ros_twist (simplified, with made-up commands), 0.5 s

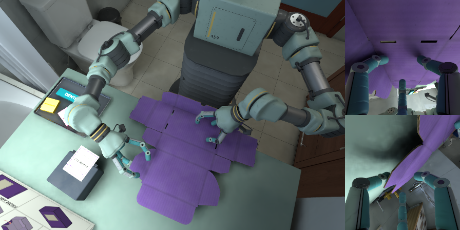R 701 -111 67, 22 84 -50, -12 53 84, 58, tips 0 -37 147, 32 19 147, -32 19 147. L 469 60 29, 17 -43 -89, 89 45 -5, 71, tips 0 44 146, 37 -22 147, -38 -22 146. Base. Camera 770 7 745, -38 -11 -92, -38 93 4

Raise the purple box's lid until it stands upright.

right_twist: {linear: {x: -0.037, y: 0.006, z: 0.113}, angular: {x: 0.40, y: 0.18, z: 0.14}}
right_gripper: {position: 0.058}
right_thumb: {thumb_x: 0.000, thumb_y: 0.000, thumb_z: 0.000}
right_index: {index_x: 0.000, index_y: 0.000, index_z: 0.000}
right_middle: {middle_x: 0.000, middle_y: 0.000, middle_z: 0.000}
left_twist: {linear: {x: 0.005, y: -0.001, z: -0.006}, angular: {x: 0.01, y: 0.28, z: 0.00}}
left_gripper: {position: 0.075}
left_thumb: {thumb_x: 0.000, thumb_y: 0.000, thumb_z: 0.000}
left_index: {index_x: 0.000, index_y: 0.000, index_z: 0.000}
left_middle: {middle_x: 0.000, middle_y: 0.000, middle_z: 0.000}
cmd_vel: {linear: {x: 0.000, y: 0.000}, angular: {z: 0.000}}
